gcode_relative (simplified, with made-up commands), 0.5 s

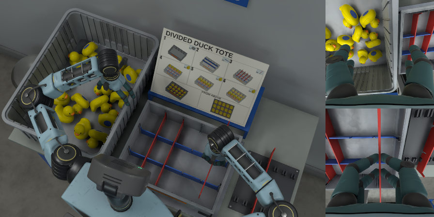R 403 -151 170, 0 0 -100, 14 -99 0, 0, tips 18 -6 130, 19 7 131, -19 7 131, -19 -6 130. L 410 290 255, 0 0 -100, 0 -100 0, 112, tips 19 66 131, 19 -66 131, -19 -66 131, -19 66 131. Base. Camera -103 -261 1699, 34 23 -91, 53 -85 -1

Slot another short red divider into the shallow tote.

T1 G91 G1 X-19.8 Y70.8 Z-13.8
T2 G91 G1 X0.1 Y0.9 Z-0.3
